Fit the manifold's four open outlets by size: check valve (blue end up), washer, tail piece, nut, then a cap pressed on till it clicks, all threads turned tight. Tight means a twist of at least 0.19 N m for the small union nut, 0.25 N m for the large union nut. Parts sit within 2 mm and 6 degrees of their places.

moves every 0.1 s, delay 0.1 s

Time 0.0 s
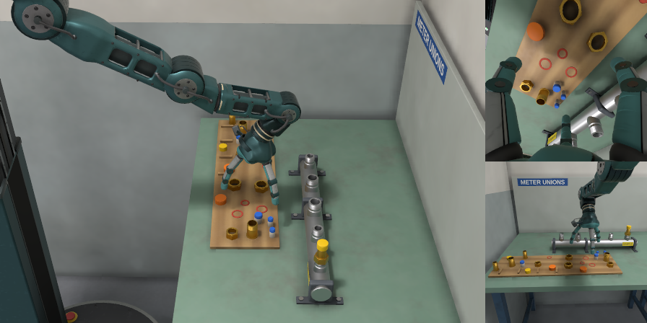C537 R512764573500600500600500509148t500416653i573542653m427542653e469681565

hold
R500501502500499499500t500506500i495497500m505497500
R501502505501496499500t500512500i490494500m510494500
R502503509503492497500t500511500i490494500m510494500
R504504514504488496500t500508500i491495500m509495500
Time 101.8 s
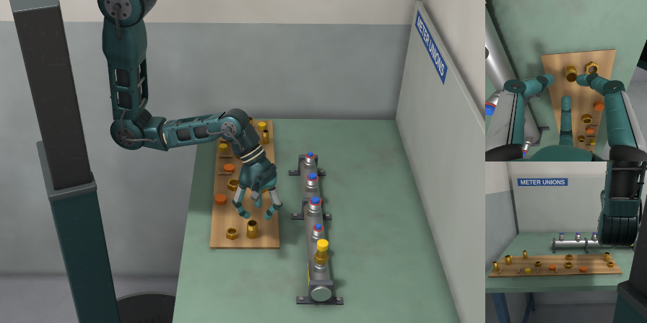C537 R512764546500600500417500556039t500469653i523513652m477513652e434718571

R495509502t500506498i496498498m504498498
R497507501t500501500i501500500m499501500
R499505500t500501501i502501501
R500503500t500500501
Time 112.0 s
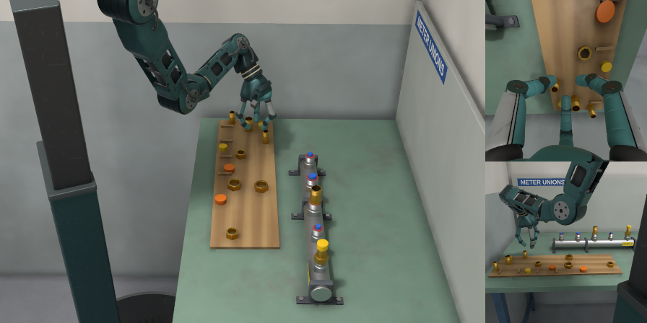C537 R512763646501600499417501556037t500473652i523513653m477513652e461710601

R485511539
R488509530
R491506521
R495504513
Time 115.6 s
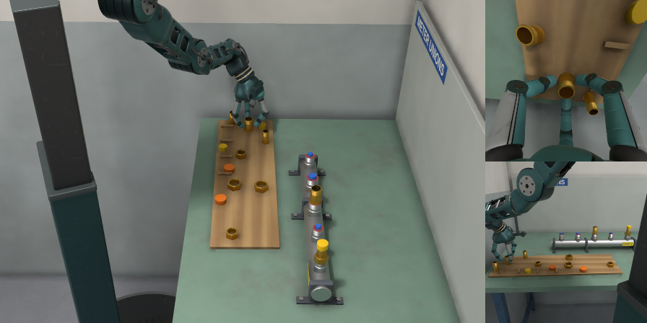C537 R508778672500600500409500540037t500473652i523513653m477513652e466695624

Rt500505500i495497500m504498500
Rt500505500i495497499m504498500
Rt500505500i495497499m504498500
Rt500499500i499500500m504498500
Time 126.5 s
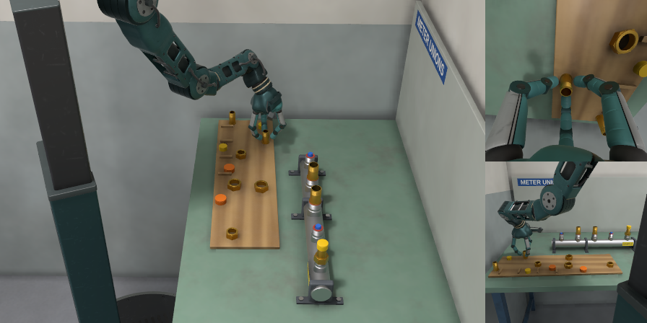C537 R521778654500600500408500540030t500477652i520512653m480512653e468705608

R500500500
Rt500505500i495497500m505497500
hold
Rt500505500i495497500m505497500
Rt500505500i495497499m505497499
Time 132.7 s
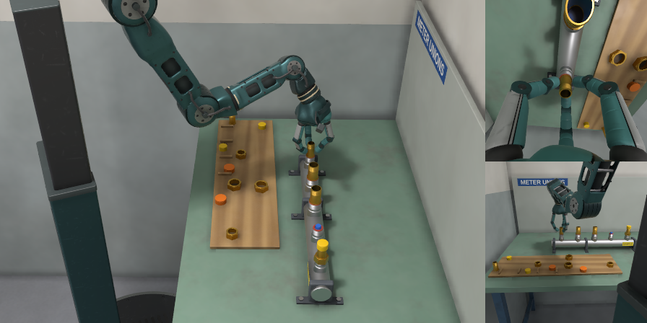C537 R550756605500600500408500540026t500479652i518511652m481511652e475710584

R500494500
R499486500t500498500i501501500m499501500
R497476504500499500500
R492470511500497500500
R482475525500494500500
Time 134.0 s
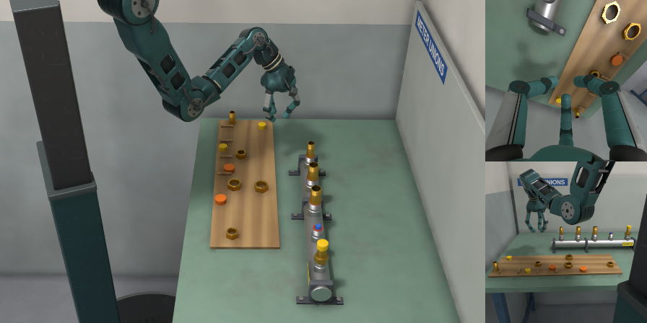C537 R526749636500600500400500507030t500476652i520511652m480512652e465712593

R469520543501485500500
R469521542501485501500
R469520542501486500500
R470520542501487500500
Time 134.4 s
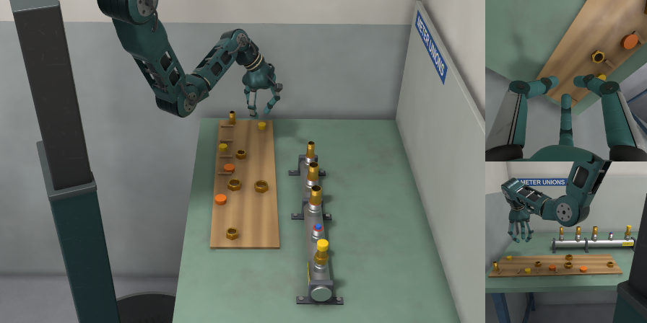C537 R513757654500600499401500485030t500476652i520511652m480512652e460712598

R470520541501488500500
R472518537501491500500
R476515531500493500500
R482511524
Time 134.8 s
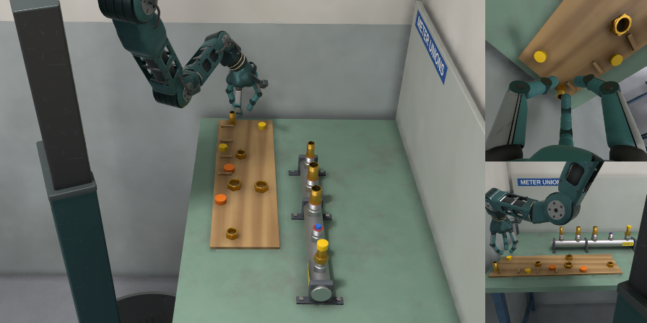C537 R501765671501600500405500469030t500476652i520511652m480512652e457709605

R487508517
R493505510
R496503506
hold
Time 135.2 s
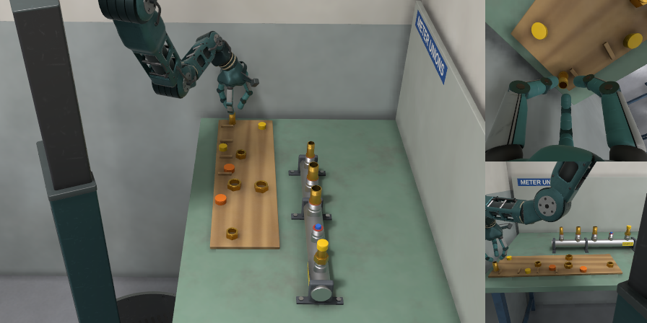C537 R495769679501600499406500466030t500476652i520511652m480512652e456706611

hold
hold
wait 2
R500502501502500500500
R500504503503500500500
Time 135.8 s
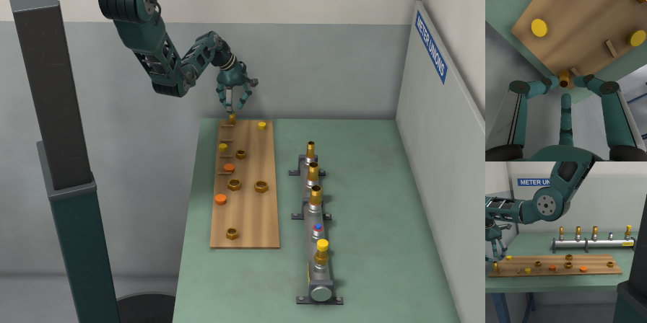C537 R494770679500600500406500466030t500476652i520511652m480512652e456706611

R500506503503500500500
R500508504503500500500
R499510502
R499511501
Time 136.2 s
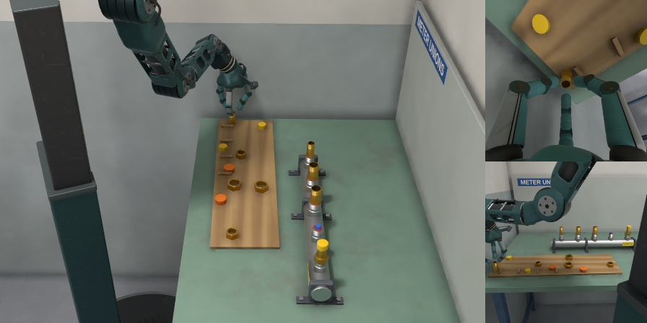C537 R494772681500600504406502466030t500476652i520511652m480512652e456707611

R500511500
R500511500
R500509500
R500506500
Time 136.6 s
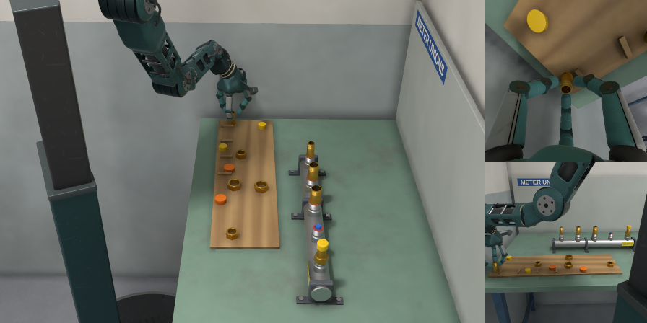C537 R494776681500600504406502466030t500476652i520511652m480512652e456706611

R500503500
hold
hold
Rt500502500i498499500m502499500
Rt500504500i496497500m504498500
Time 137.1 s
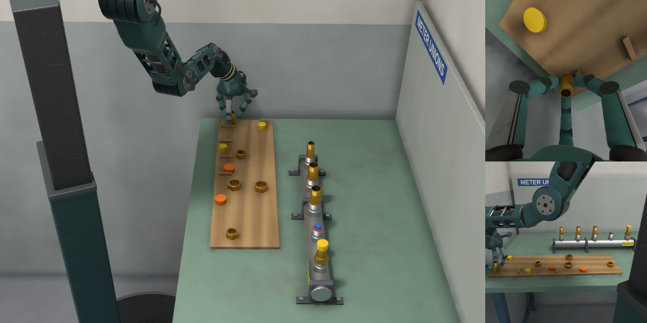C537 R494778681500600505406502466030t500477652i520511652m480512652e456706612

hold
Rt500504501i495497500m504498500
Rt500504501i495497500m504498500
Rt500504500i495497500m504498500
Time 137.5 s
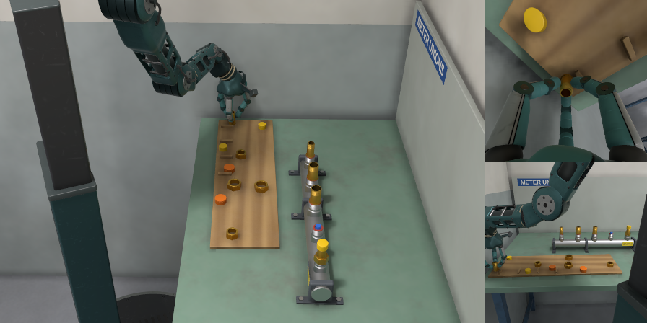C537 R494778681500600505406502466019t500481653i515509653m484509652e456706612

Rt500503500i499500500m501500500
Rt500504498i494497497m505497497
Rt500508496i490494494m510494495
Rt500510495i486492492m513493493
Rt500508496i489494494m511494494
Rt500506497i491495495m508495496
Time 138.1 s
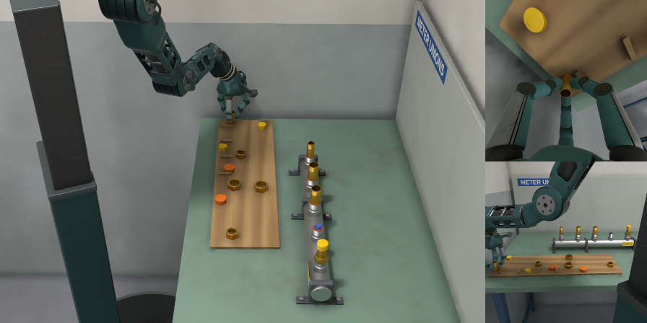C537 R494778681500600505406502466015t500484652i513508653m486508652e456706612

hold
hold
R500498500
R500495500
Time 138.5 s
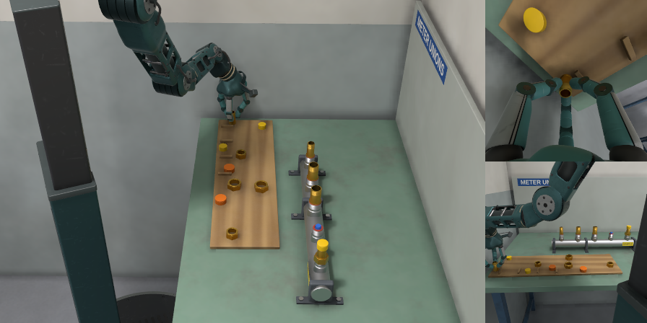C537 R494778681500600505406502466015t500484652i513508652m486508652e456706612

R500492500
R500489500
R500488499
R500488499
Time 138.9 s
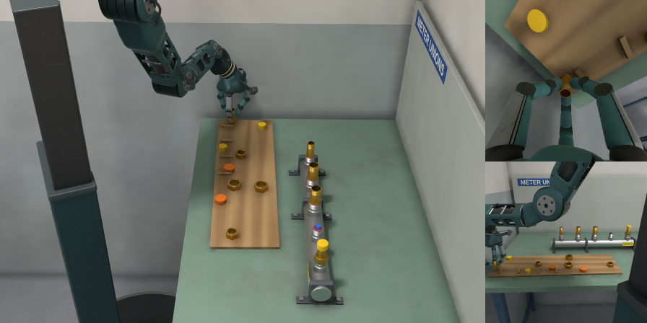C537 R494775681500600505406502466015t500484652i513508652m486508652e456706611

R501489498499500500500
R501490497497500500500
R501493497496500500500
R501494496497500500500
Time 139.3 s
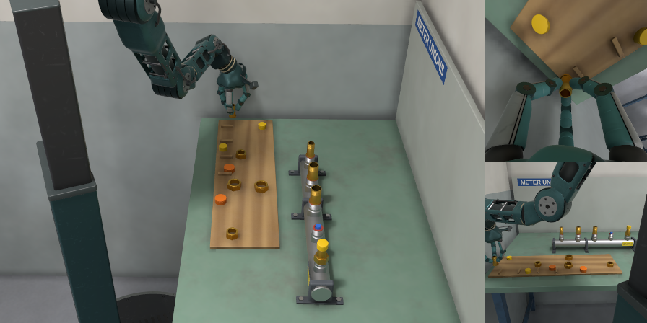C537 R494771680500600503406501466015t500484652i513508652m486508652e456707611

R502495492
R504495487
R508494477500502501500
R511492468500504501500
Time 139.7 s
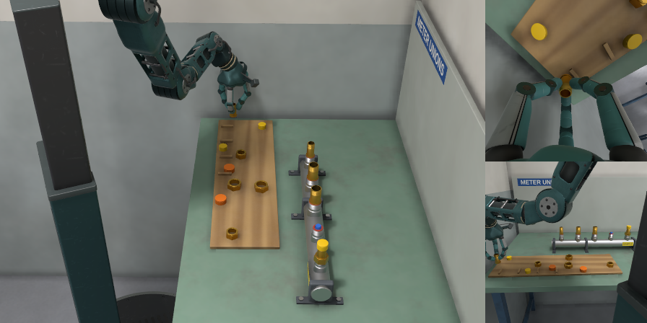C537 R495769677501600500406501466015t500484652i513508652m486508652e456708609

R515490458500506500500
R517487452500508500500
R518486449499509500500t500507497i490494495m510495495
R519485449499510500500t500508496i489494494m511494494
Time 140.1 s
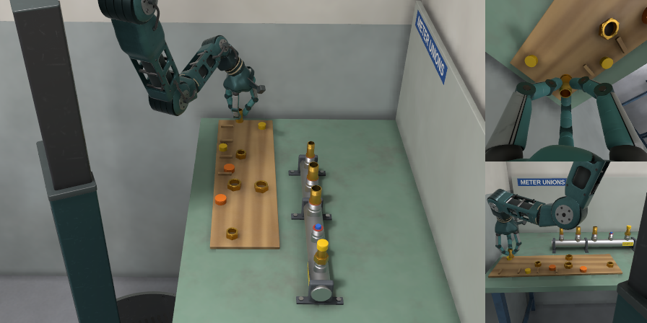C537 R501765661500600501403500474015t500484652i513508652m486508652e455713597

R519486449499511500500t500509496i487493493m512493494
R519486449499511500500
R518485449499511500500
R518485449500512500500
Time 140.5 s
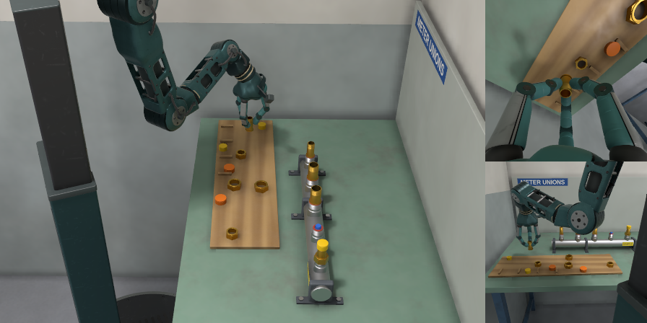C537 R509759640500600500401500489015t500484652i513508652m486508652e454716586

R518486448500512500500
R519486448499512500500
R519485449499512500500
R519486449499513499500
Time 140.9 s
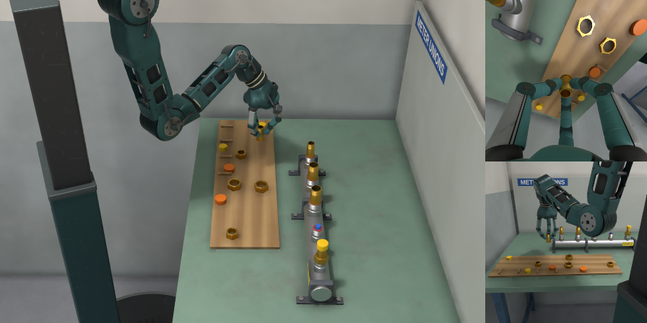C537 R517752618499600501400499506015t500484652i513508652m486508652e452717578

R519487449499513499500
R519487449499513500500
R519487448499512500500
R519489448499512500500
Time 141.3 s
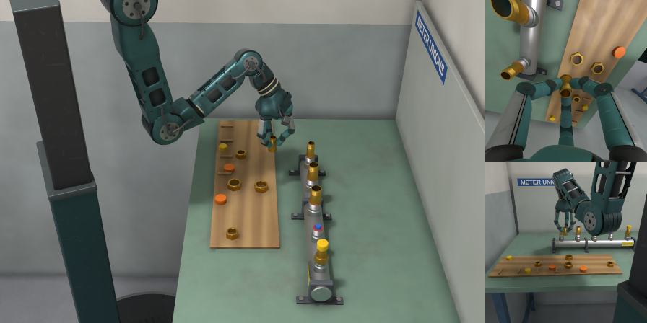C537 R523747600500600501402500522015t500484652i513508652m486508652e454718575

R519490448499512500500
R519490448499512500500
R519492448499511500500
R519494447499511500500
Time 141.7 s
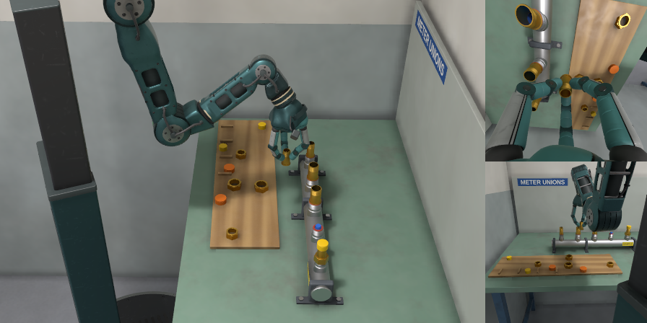C537 R532742575500600501409499541015t500484652i513508652m486508652e460717572

R519496447499511499500
R519498447500510499500
R519502448500509500500
R519505449499509500500
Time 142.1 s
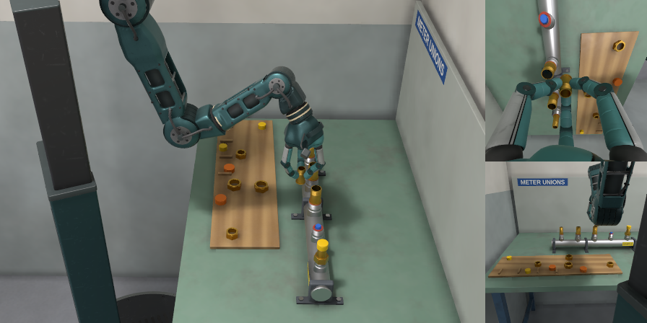C537 R541741553500600501416500554015t500484652i513508652m486508652e468715567

R517511454499506500500
R514516462499503499500
R509518475
R505517486
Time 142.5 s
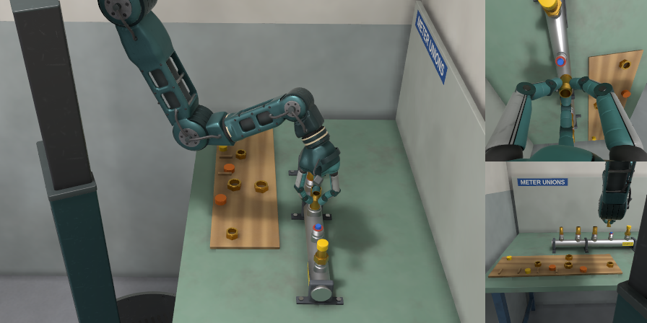C537 R548745534499600501421499562015t500484652i513508652m486508652e475712560

R502513494
R500508498t500506497i491495495m508495495
R500504500
R500502500500501500500
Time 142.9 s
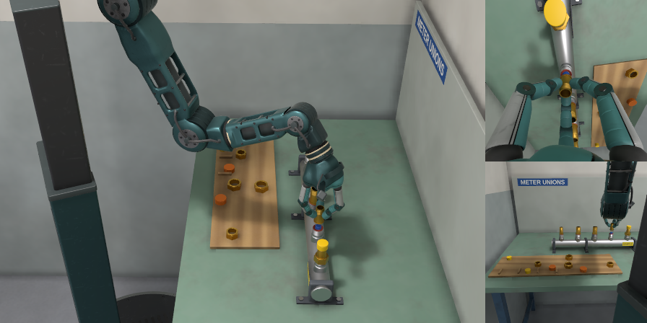C537 R549750530500600500421500562015t500484652i513508652m486508652e475711559

R500500500
hold
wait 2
R500501500
R500503500
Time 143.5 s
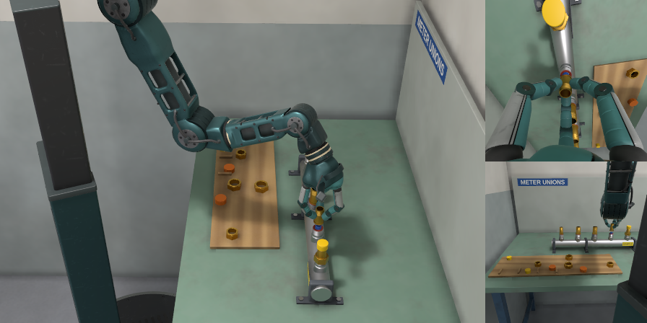C537 R549751530500600500422500562015t500484652i513508652m486508652e475711559

R500505500
R500506500
R500506500
R500506500
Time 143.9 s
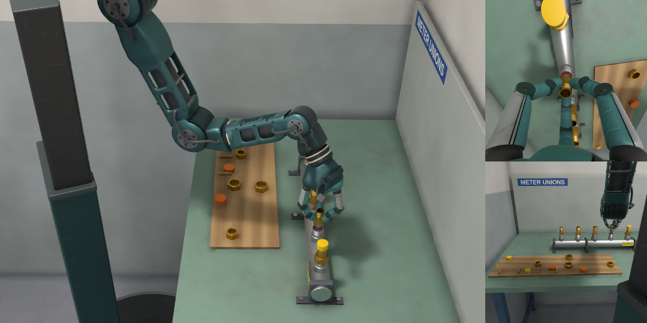C537 R549753530500600500422500562015t500484652i513508652m486508652e474712559

R500505500
R500505500
R500504500
hold
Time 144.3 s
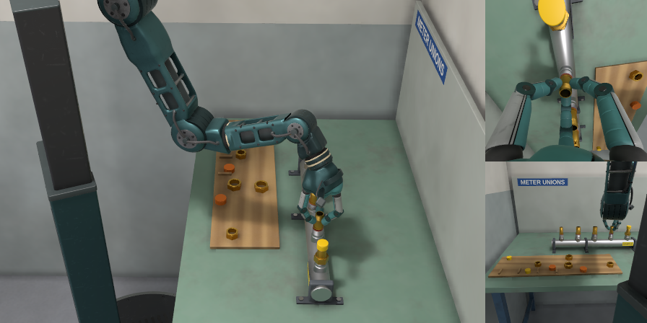C537 R549755529500600500422500562015t500484652i513508652m486508652e474712559

hold
R500501500t500505498i493496496m506497497
Rt500502499i498499499m502499499
Rt500499500i501500500m499500500
Rt500498500
Rt500498500i501501500m499501500
Rt500498500i502501500m498501500
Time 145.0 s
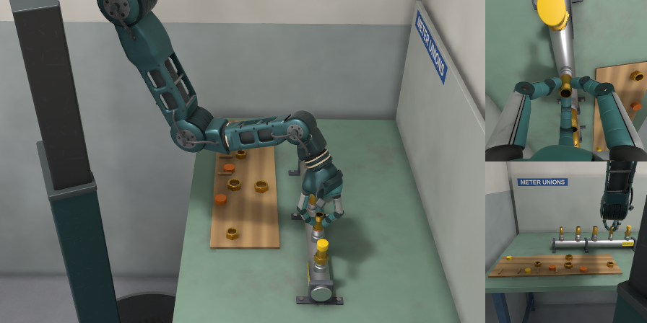C537 R549756529500600500422500562018t500482652i514508653m485509652e474712559

Rt500497500i503502500m497502500
Rt500498500i504502500
hold
Rt500499500
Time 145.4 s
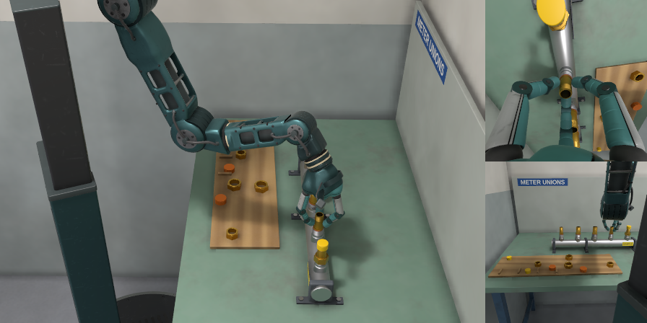C537 R549756529500600500422500562023t500479652i517510652m482510652e474712559

hold
hold
R500494500
R499487501t500497500i503502500m497502500
R496479504t500491500i508504500m492505500
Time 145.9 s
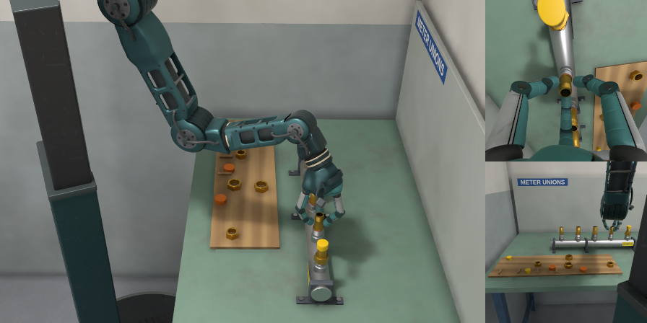C537 R549755529500600500422500562027t500478652i519511653m481511652e474712559

R492476510500501500500t500490500i508505500m491505500
R483482523500503500500
R474493535500506500500
R468503541500508501500
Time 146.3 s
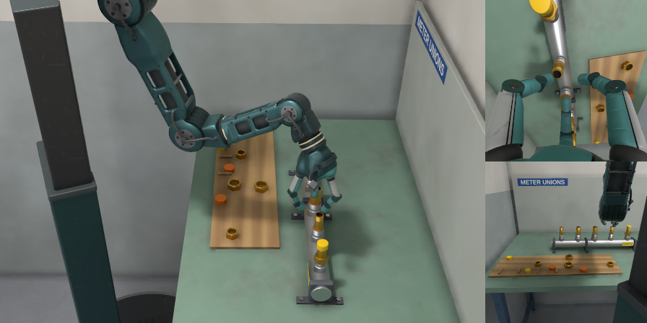C537 R544746536501600500424501565047t500468652i527516653m473516652e472713561

R468509542500508501500
R469513541500509501500
R469516540501509500500
R470518539501510500500
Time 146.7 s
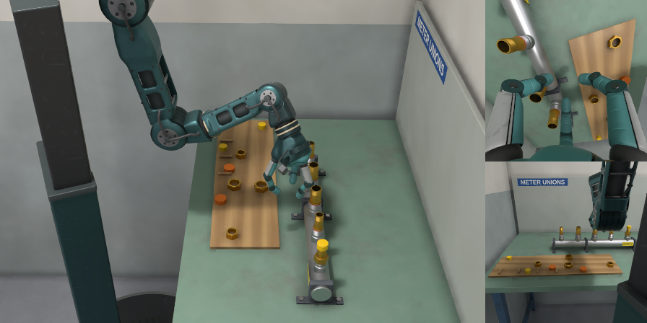C537 R531750553500600499432501574048t500467652i528516653m472516652e459717568

R470519539500510501500
R470520539500510501500
R470521539501510501500
R471522538501509500500
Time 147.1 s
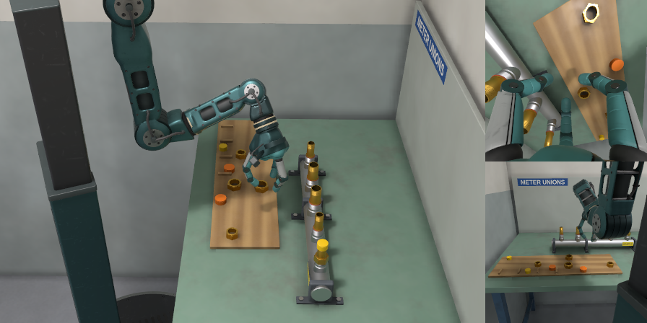C537 R518758569500600499444501583048t500467652i528516653m472516652e447718570

R472522538501509500500
R472522537501509500500
R472522536501508501500
R476519532501506501500
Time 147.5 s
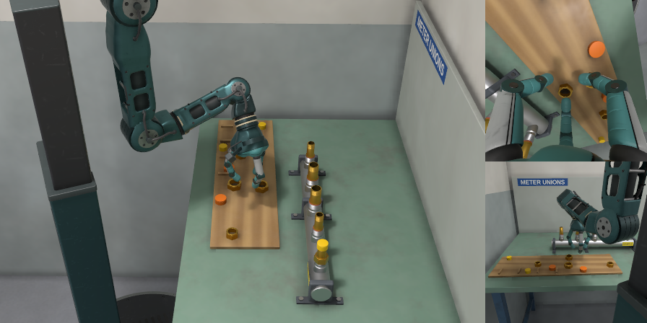C537 R506767585501600499455501589048t500467652i528516653m472516652e441719569

R480517528501504501500
R485514521
R490510514
R495507507
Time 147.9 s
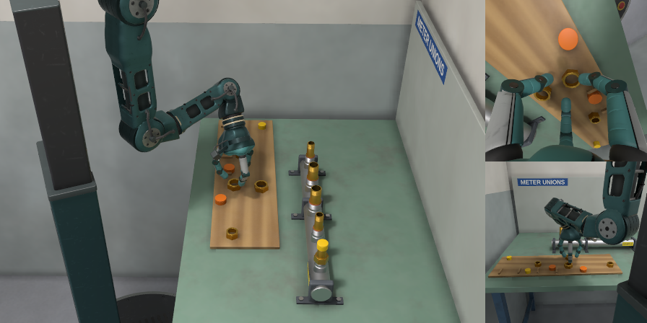C537 R498774595500600500459501591048t500467652i528516653m472516652e441719568

R498505504
hold
R500500500500500500500
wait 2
R500500500
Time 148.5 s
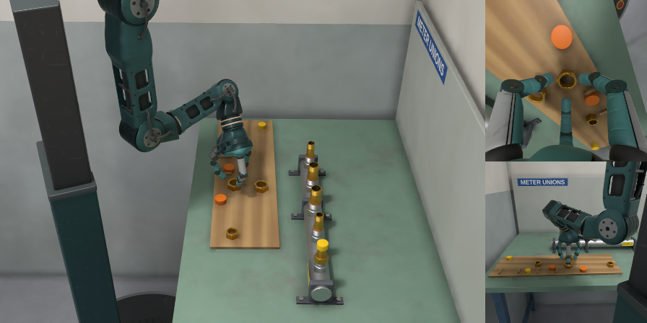C537 R497776597500600500459500591048t500467652i528516653m472516652e441719569

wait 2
R500503501500501500500
R500506501500502500500
R500508501500504500500
R499509501500505500500
R499510501500504500500
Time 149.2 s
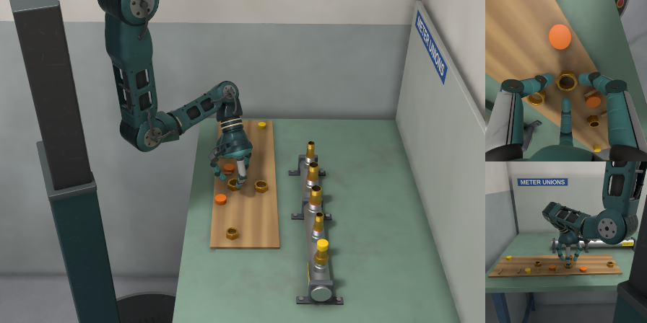C537 R497778597500600500462500592048t500467652i528516653m472516652e441719569

R500511500500502500500
R500509500
R500506500
R500503500
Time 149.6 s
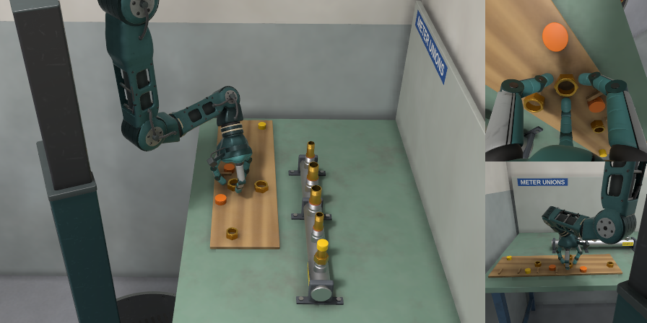C537 R497782597500600500465500594048t500467652i528516653m472516652e442719570

hold
hold
R500500500t500502500i497498500m501499500
Rt500504500i495497500m503498500
Rt500504500
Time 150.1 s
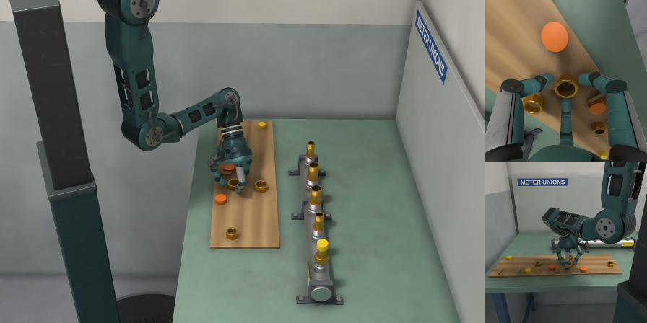C537 R497783597500600500465500594047t500468652i527516653m472516652e442719570

Rt500504501i495497500m503498501
Rt500504501i495497500m503498501
Rt500505500i495497500m504498500
Rt500506500i495497500m505497500
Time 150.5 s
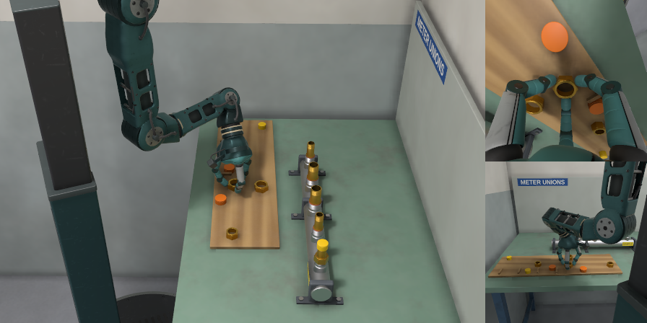C537 R497783597500600500465500594036t500473653i521512653m475514653e442719570

Rt500503499i498499499m502499499
Rt500512495i486492493m514492494
Rt500521489i475485484m525486485
Rt500527485i468482477m532482479
Rt500526486i469482478m531482480
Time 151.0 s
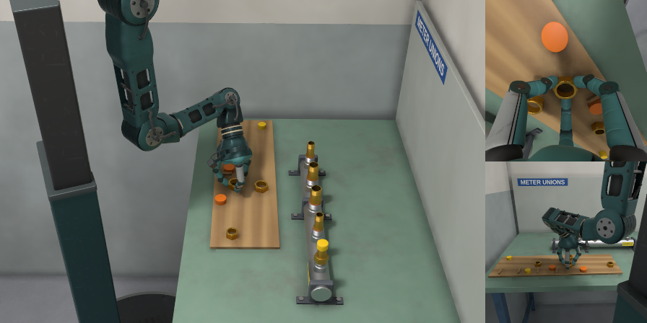C537 R497783597500600500465500594031t500476652i519511652m478513652e442719570

Rt500525487
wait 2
R501494500
R503488499
R511481495500496500500
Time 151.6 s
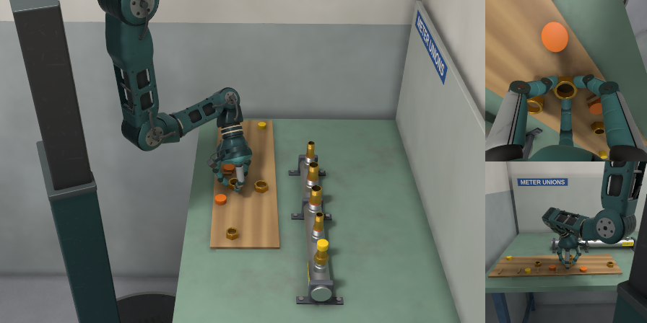C537 R497782597500600500465500594030t500477652i519511652m478513652e442719570

R521477492500490500500
R528474491500485500500
R530473490500482500500
R530473490500481500500
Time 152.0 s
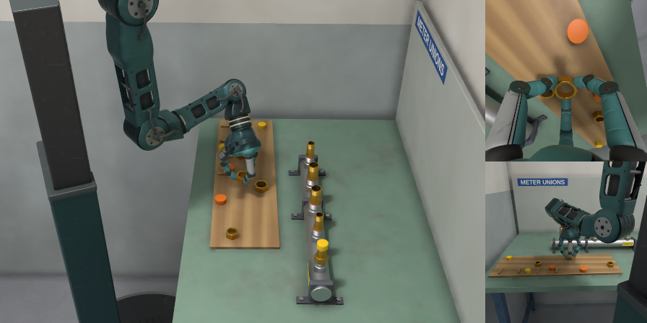C537 R504773594500600500454500589030t500477652i519511652m478513652e444719571

R528474490500480499500
R527475490499480499500
R526476490499480500500
R527477491500480500500
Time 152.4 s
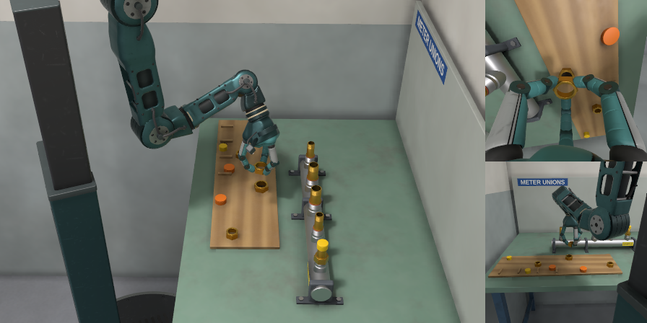C537 R517762590500600500431500573030t500477652i519511652m478513652e448718572

R527477491500480500500
R528478490500481499500
R529478490500481499500
R531478489500480499500
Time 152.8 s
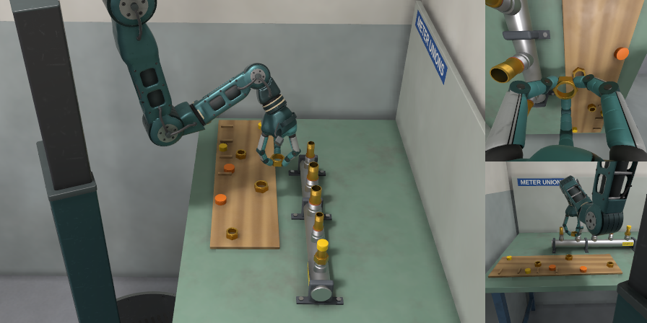C537 R528753586500600500414500550030t500477652i519511652m478513652e454718574

R533480488500480500500
R534485488500483500500
R534490489500486500500
R526500491500491500500
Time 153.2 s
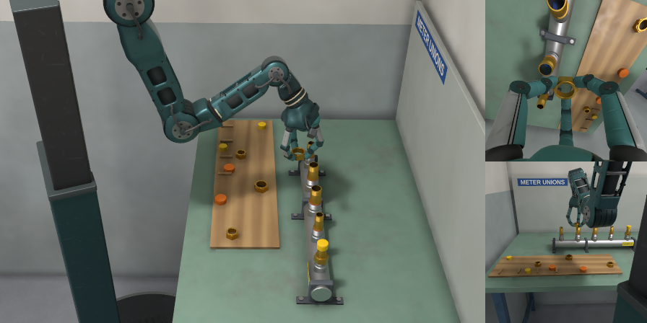C537 R542745582500600500403500525030t500477652i519511652m478513652e466715574

R518507493500496499500
R509509497
R503506499
Ri469483479m531483481
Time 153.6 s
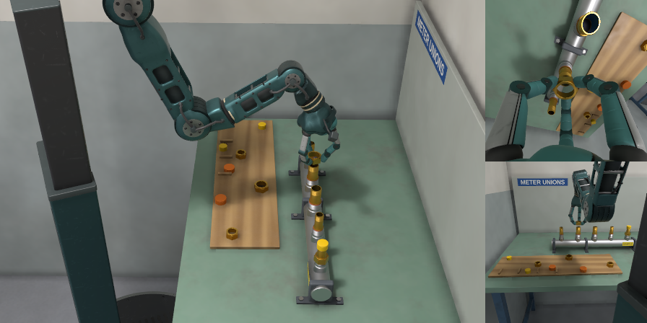C537 R550746579500600500401500517030t500477652i519511652m478513652e472713573

Ri469483479m531484481
R500500500i469483479m531484481
Ri469483479m531484481
Ri469483479m531484481
Ri469483479m531484481
